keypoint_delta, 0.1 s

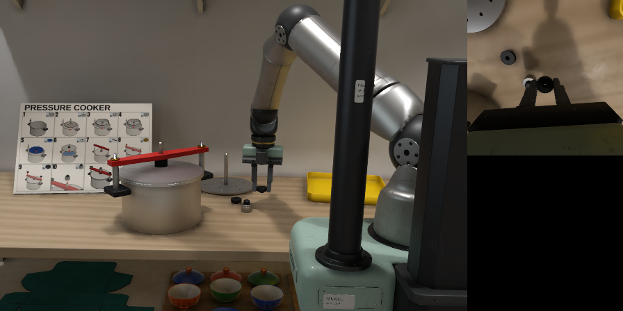R 89 428 1408, 0 100 -1, 99 0 -14, 30. Base. Camera 498, 0 23 97, 100 -2 0

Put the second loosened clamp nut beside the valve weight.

R508536506510500508490500496 B500500500
